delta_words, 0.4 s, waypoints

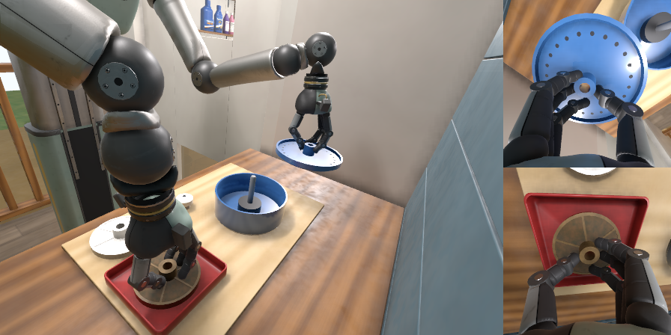R -100 356 273, 6 99 10, 49 -12 86, 29, tips 0 -21 144, 23 20 146, 0 26 147, -23 8 142. L 185 231 609, 9 99 -11, -100 9 1, 22, tips 0 17 144, 23 -16 147, 0 -22 148, -23 -1 141. Base. Camera 403, 5 47 88, 99 -11 0

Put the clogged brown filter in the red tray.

R right 0 open 33t500478501i500516501m500513500r500527504 L up 1 tipaway 0 close 15t500477489i500518492m500523491r500500500
